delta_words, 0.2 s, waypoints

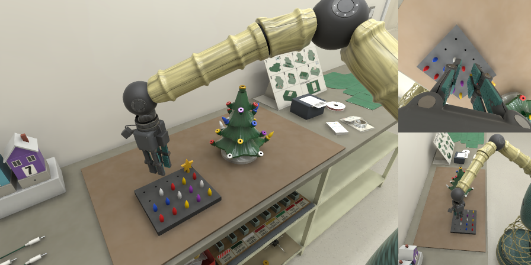R -147 476 560, 6 100 3, 42 -6 91, 25. Base. Camera 1466, -3 54 84, 100 5 0

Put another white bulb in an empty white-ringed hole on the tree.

R left 19 down 24 near 18 tipnear 2 cw 1 tipleft 3 B501500500
